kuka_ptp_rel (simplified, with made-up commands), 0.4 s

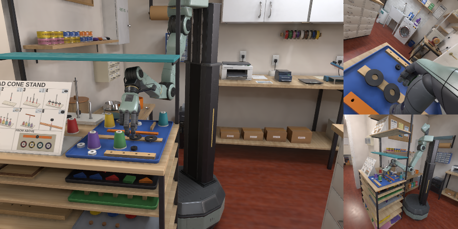R joints -26 20 101 13 -84 -19, 590 324 908, 3 1 -100, 67 74 3, 63, tips 19 15 148, 31 97 150, 8 97 150, -14 48 80. Torso joints 647. Base. Camera 1096 1293 1327, -57 -76 -31, -80 60 0

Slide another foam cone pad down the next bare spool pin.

PTP_REL {A1 -1.42, A2 0.54, A3 -0.67, A4 -1.27, A5 -0.81, A6 1.44}
GRIP(63.4)
